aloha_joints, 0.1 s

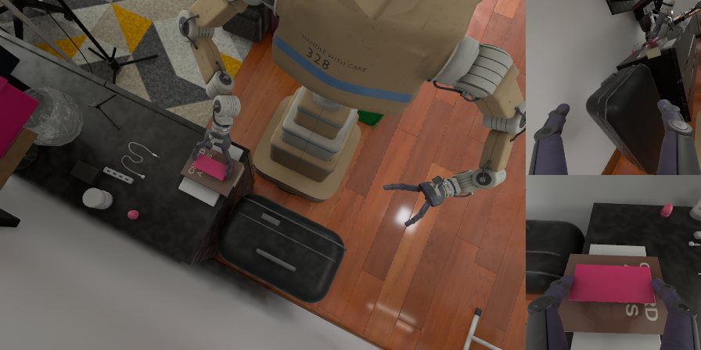R joints 11 44 -52 114 10 -60 145, 423 -268 799, 70 0 -72, 0 -100 0, 115, tips 0 -67 146, 0 64 147. L joints -27 42 9 70 -53 54 60, 262 371 810, 70 -70 -12, -67 -60 -44, 126, tips 0 75 146, 0 -74 147. Torso joints 517. Camera 569 20 1858, -18 -10 -98, -45 89 -1
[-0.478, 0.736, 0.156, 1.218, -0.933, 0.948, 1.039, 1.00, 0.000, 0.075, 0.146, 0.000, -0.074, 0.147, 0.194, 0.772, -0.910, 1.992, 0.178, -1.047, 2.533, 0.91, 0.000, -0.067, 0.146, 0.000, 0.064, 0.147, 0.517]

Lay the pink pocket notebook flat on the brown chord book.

[-0.478, 0.736, 0.156, 1.218, -0.934, 0.949, 1.039, 1.00, 0.000, 0.075, 0.146, 0.000, -0.074, 0.147, 0.196, 0.766, -0.922, 1.989, 0.203, -1.047, 2.515, 0.79, 0.000, -0.057, 0.148, 0.000, 0.049, 0.149, 0.517]
